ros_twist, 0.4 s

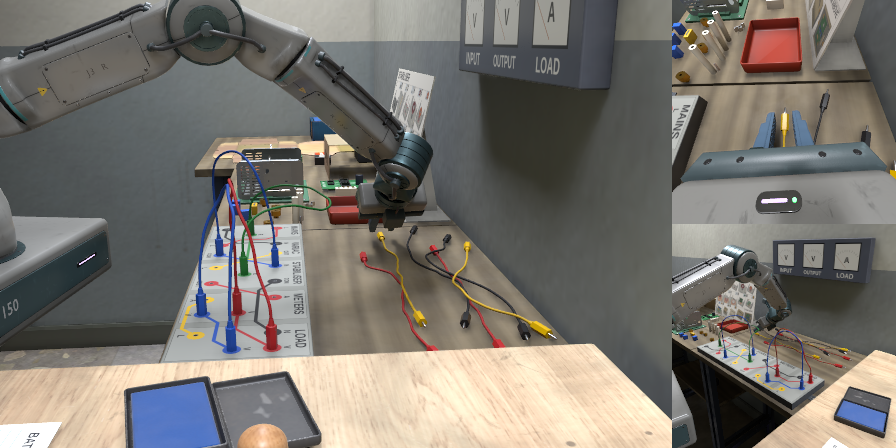R 613 376 32, -21 73 -65, 96 28 1, 23. Base. Camera 695 -800 354, -13 96 -26, 99 14 -1

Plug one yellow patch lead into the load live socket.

twist: {linear: {x: -0.001, y: 0.003, z: -0.031}, angular: {x: 0.00, y: 0.00, z: 0.00}}
gripper: {position: 0.023}
cmd_vel: {linear: {x: 0.000, y: 0.000}, angular: {z: 0.000}}
